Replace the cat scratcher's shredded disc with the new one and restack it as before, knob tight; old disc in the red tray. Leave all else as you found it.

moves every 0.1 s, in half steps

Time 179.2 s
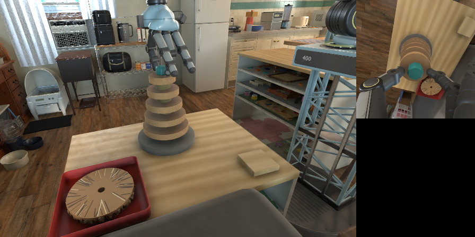C528 R484537413500600501563501422054t500461675i530623658m500538678r470624657e575411456

R500498500498442499500
hold
R500502500500496500500
hold
R500500500
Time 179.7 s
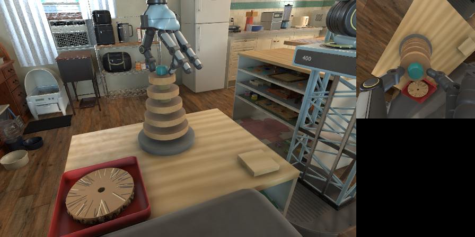C528 R484537413500600500581500441054t500461675i530623658m500538678r470624657e575412460

Rt500503501m500497501
Rt500506501m500494501
Rt500509500m500491500
Rt500511500m500489500
Rt500507498i500500499m500490497r500499501
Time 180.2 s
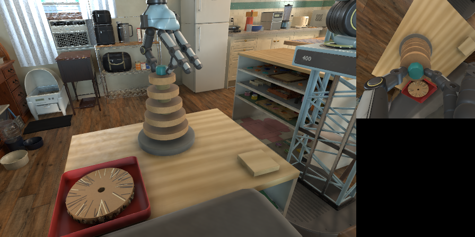C528 R484537413500600500581500441036t500469676i530623658m500529678r470624657e575412459

Rt500501500i500501499m500499500r500500499
Rt500508498i500501499m500487496r500499501
Rt500518494i500499501m500472490r500496504
Rt500528489i500495504m500459481r500494505
Ri500492506r500491507
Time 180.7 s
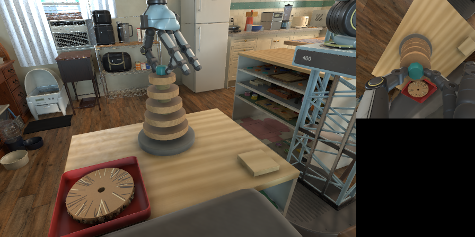C528 R484537413500600500581500441032t500471675i530618663m500527678r470619662e575412459

R500498500500520500500i500492506m500460481
R500498500500556500500i500492506r500492506
R500498500500586500500i500492505r500492505
R500498500500596500500
R500498500500596500500i500497502r500495503
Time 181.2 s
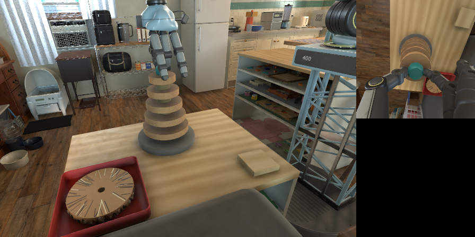C528 R484537413500600500535500406032t500472675i530606671m500527678r470607671e576410454

R502498499502596501500i500495503r500494503
R502498499502596501500t500526490r500494504
R501498498500596500500i500497501m500461482r500495503
R501498498500594500500i500498501r500496502
R501498498500594500500i500498501r500499500
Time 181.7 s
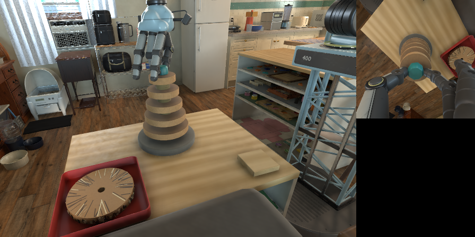C528 R484537413500600500454500411032t500471675i530602673m500526678r470599675e578409445

R501498498502596501500i500496502r500499500
R501498498500596500500i500497501r500498501
R501498496500596500500
R501498496500596500500t500526490i500498501m500462482r500497501
R501498496500596500500i500497501
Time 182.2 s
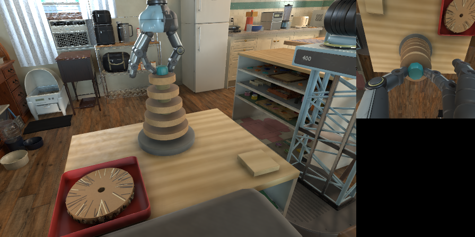C528 R484537414500600500403500476032t500471675i530598675m500526678r470596676e581408436

R499498496500594500500
R499500496500594500500i500497501m500462483r500498500e504502472
R499500496501596498500
R499498498500596500500
R499500496500596500500
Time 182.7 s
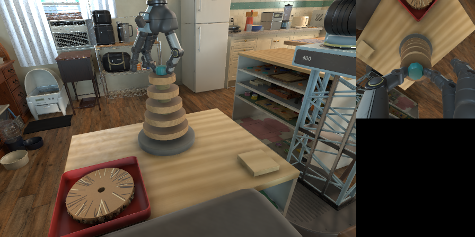C528 R484537414500600500417500556032t500471675i530595676m500526678r470594676e582408428

R499498498500596500500
R497500497501596498500
R497500497500594500500
R497498497500594500500
R497500497500596500500
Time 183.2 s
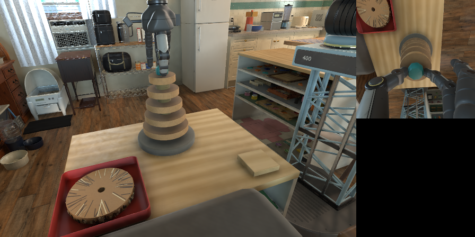C528 R484537413500600500486500599032t500471675i530595676m500527678r470594676e584409419

R497500497500596500500
R497500497500596500500
R496500499500596500500t500524491m500462483
R496500499500596500500
R498500499500594500500
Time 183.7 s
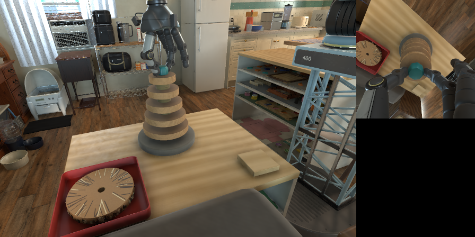C528 R484537413500600500565500576032t500472675i530594676m500527678r470594676e585412410

R498500499500594500500t500523491m500463483
R498500499500596500500m500463484
R498500499500596500500
R498500499500596500500
R498500499500576500500
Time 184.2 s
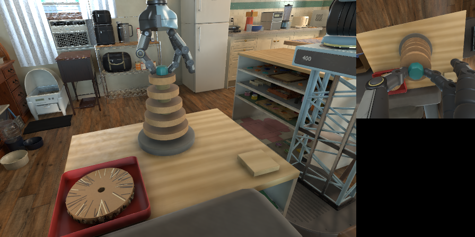C528 R484537413500600500600500504032t500472675i530594676m500527678r470594676e586416400

R498500499502540501500
hold
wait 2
Rt500512497m500481494
R500498500t500499500m500499500e500504492
R498498501m500501500e500508485
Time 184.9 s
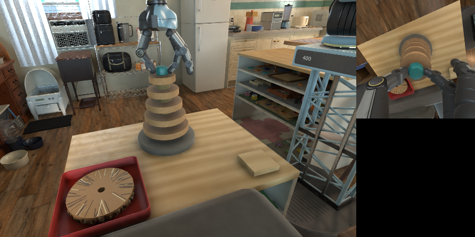C528 R484537413500600501600500493034t500471676i530594676m500528678r470594676e587417397

R498500501500492500500e500508485
R498500501500460500500t500500499e498498506
R500502500500426500500t500499500i500502499m500499500r500502499
R499500502500406500500t500494500i500506497m500503499r500506498
R499500502498402499500t500490500i500516491m500507499r500518491
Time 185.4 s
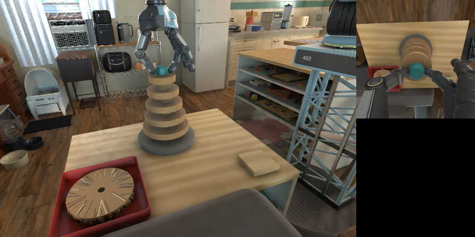C528 R484537413500600501594500535039t500469675i530596675m500532679r470596675e586416399

R500500500498400499500i500520488m500508499r500518490
R500500500500400500500t500494500i500519488m500505500r500516490
R502498501499402502500i500515489r500514489
R502500499498402499500i500510493r500511491
R500500500498402499500m500499500
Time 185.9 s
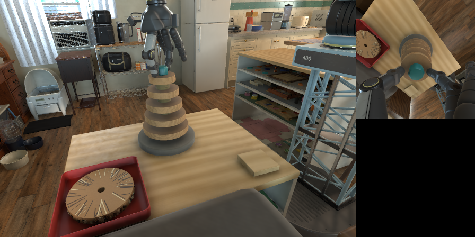C528 R484537413500600500533500594054t500461675i530621660m500538678r470620660e585412410

R500500500500402500500r500504497
R500500500500402500500i500501499
R502498501500402500500i500501499
R499498502498402499500
R500500500498402499500
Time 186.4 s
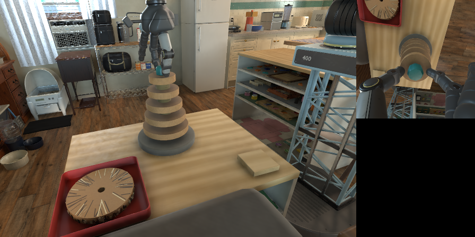C528 R484537413500600501450500587054t500461675i530624657m500538678r470625657e583409420

R500500500500402500500
R500500500500402500500
R502498501498402499500
R500498500498402499500
R500500500500402500500
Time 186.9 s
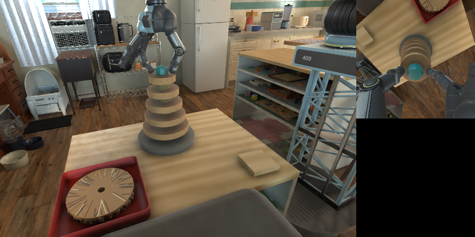C528 R484537413500600500402500518054t500461675i530625657m500538678r470625657e582408429

R500500500500402500500
R502500501498402499500
R499500502498402499500
R500500500500402500500
R500500500500402500500
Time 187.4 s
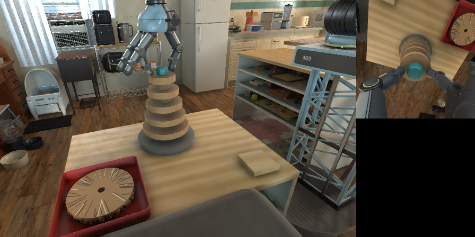C528 R484537413500600500423500437054t500461675i530625657m500538678r470625657e580408438

R502500501500402500500
R501500502498402499500
R500500500498402499500
R498500499500402500500
R500500500500402500500
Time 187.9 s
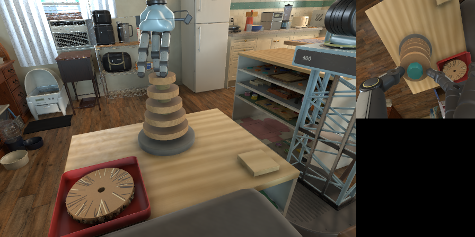C528 R484537413500600500498500400054t500460675i530625657m500538678r470625657e578409447

R500500500500402500500
R500500500500402500500
R500500500500408500500
R500500500498440499500
R500500500498476499500
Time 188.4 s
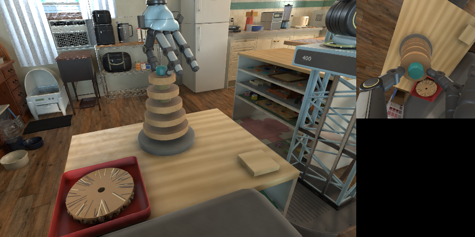C528 R484537413500600500569500427054t500460675i530625657m500538678r470625657e576411455

R500500500500496500500
hold
hold
Rt500502500m500497500
Rt500506500m500493500
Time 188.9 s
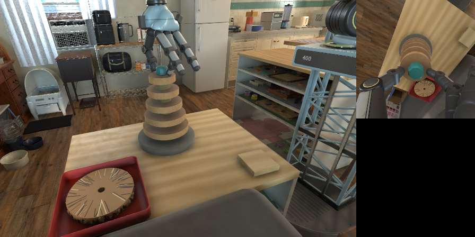C528 R484537413500600500570500429053t500461675i530625657m500537678r470625657e576411455

Rt500509500m500490500
Rt500511500m500490500
Rt500503500i500499501m500495499r500499501
Rt500509498i500495505m500483495r500495504
Rt500518493i500493506m500469487r500493506
